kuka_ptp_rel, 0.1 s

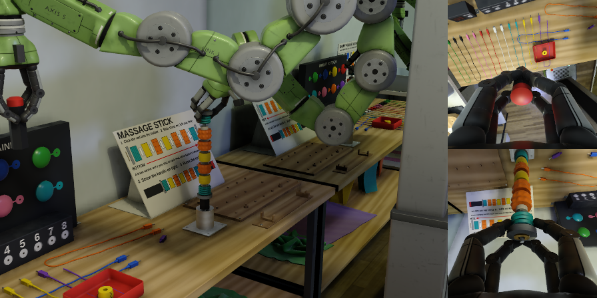R joints -11 -7 26 115 124 122 63, 542 -165 1079, 61 -12 -78, 19 98 -1, 32, tips 18 -24 146, 18 24 146, -18 5 146, -18 -6 145. L joints 27 42 56 19 109 160 153, 586 451 1189, 0 -1 -100, -33 -94 0, 0, tips 18 7 146, 18 -7 146, -18 -9 145, -18 5 145. Torso joints 815. Base. Camera -235 1155 1414, 45 -85 -28, -88 -47 0

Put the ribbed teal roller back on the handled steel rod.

R: PTP_REL {A1 0.04, A2 -0.14, A3 -0.55, A4 0.04, A5 0.61, A6 -0.98, A7 0.69}
R: GRIP(17.3)
